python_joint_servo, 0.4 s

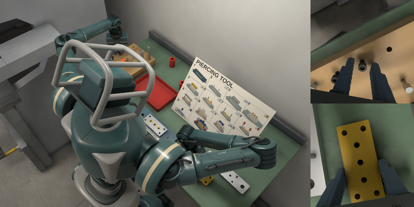R joints 93 41 -127 137 -109 87 15, 252 -233 17, -4 -38 -92, -99 10 0, 53. L joints 85 62 -94 63 -89 81 -134, 513 502 75, 1 0 -100, 69 -72 0, 27. Torso joints 419. Base. Camera -225 -448 1160, 44 41 -80, 66 -75 -2
right.servo_j([1.621, 0.719, -2.219, 2.393, -1.909, 1.511, 0.266])
right.gripper.move(0.053)
left.servo_j([1.479, 1.074, -1.635, 1.108, -1.546, 1.414, -2.347])
left.gripper.move(0.027)
torso.move(0.419)
base.move(0.000, 0.000, 0.000)

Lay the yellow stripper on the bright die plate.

right.servo_j([1.634, 0.722, -2.210, 2.402, -1.892, 1.519, 0.265])
right.gripper.move(0.042)
left.servo_j([1.479, 1.076, -1.635, 1.109, -1.546, 1.413, -2.347])
